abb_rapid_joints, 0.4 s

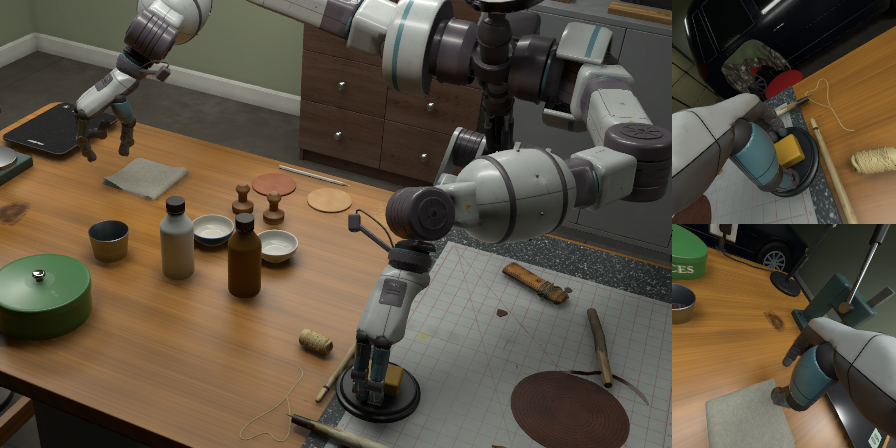R joints 15 104 20 102 72 -71 67, 695 -641 995, -2 3 -100, 72 -70 -4, 26, tips 22 26 153, 22 90 155, 8 55 93. L joints 131 22 -96 65 67 -67 56, 1014 78 955, 1 1 -100, -99 -13 -1, 66, tips 21 -15 153, 30 -101 155, 6 -101 155. Torso joints 317. Camera 1947 360 1840, -78 -31 -54, -40 91 6
T_ROB_R: MoveAbsJ [14.8,104.5,19.9,101.6,71.7,-70.8,66.8], vmax, fine, tool0;
T_ROB_R: g_MoveTo 26.3;
T_ROB_R: Set_thumb [21.7,25.8,153.2];
T_ROB_R: Set_index [22.0,90.4,154.9];
T_ROB_R: Set_middle [8.5,54.7,93.1];
T_ROB_L: MoveAbsJ [131.2,21.8,-95.7,64.8,66.6,-67.1,56.4], vmax, fine, tool0;
T_ROB_L: g_MoveTo 65.5;
T_ROB_L: Set_thumb [21.1,-14.8,153.1];
T_ROB_L: Set_index [30.1,-100.9,154.8];
T_ROB_L: Set_middle [6.1,-100.6,154.7];
Set_torso [317.3];

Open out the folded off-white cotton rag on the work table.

T_ROB_R: MoveAbsJ [14.4,104.4,19.8,101.8,71.3,-70.5,67.4], vmax, fine, tool0;
T_ROB_R: g_MoveTo 26.0;
T_ROB_R: Set_thumb [21.7,26.0,153.2];
T_ROB_R: Set_index [21.6,89.8,154.3];
T_ROB_R: Set_middle [8.4,54.7,93.2];
T_ROB_L: MoveAbsJ [131.4,21.8,-95.5,64.7,66.8,-67.3,55.8], vmax, fine, tool0;
T_ROB_L: g_MoveTo 72.2;
T_ROB_L: Set_thumb [21.1,-11.8,153.1];
T_ROB_L: Set_index [30.1,-105.2,154.8];
T_ROB_L: Set_middle [6.1,-104.3,154.6];
